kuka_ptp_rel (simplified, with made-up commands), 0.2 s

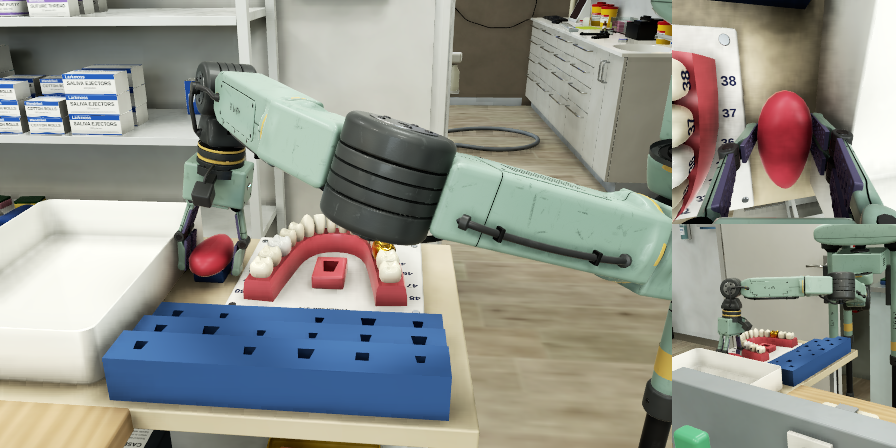R joints -11 109 90 85 79 86 -149, 738 -316 20, 16 -4 -99, 95 -26 17, 61. Torso joints 618. Base. Camera 684 502 402, -14 -91 -38, -99 16 -1

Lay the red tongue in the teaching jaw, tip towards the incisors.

PTP_REL {A1 1.95, A2 -1.04, A3 0.35, A4 -4.54, A5 -2.77, A6 3.04, A7 2.74}
GRIP(61.1)
